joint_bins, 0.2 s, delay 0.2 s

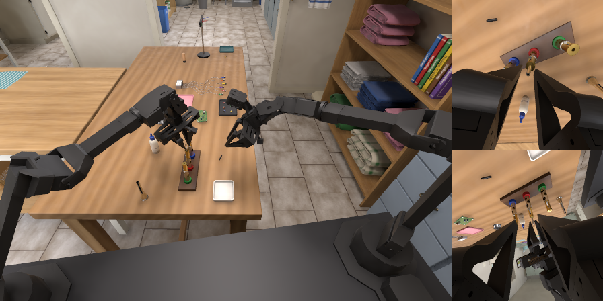R joints 41 3 100 32 41 -44, 381 -93 179, 22 65 -72, -93 35 4, 30. L joints 49 40 41 -1 91 90, 431 45 134, 10 -10 -99, -65 75 -14, 18. Camera -127 -12 649, 70 -10 -71, -14 -99 0

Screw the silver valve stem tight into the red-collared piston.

128 128 128 128 128 128 116 128 128 128 129 128 212 69
